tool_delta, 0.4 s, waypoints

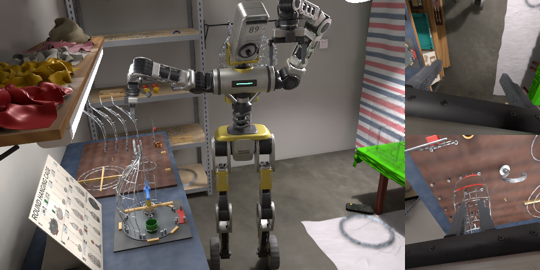R -412 595 1738, -15 99 -4, 21 0 -98, 21. L 308 260 1312, 0 100 0, 100 0 -1, 110. Base. Camera 791, -2 38 92, 100 6 0

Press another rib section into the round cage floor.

R498499484500499500479 L500500500 B501500500
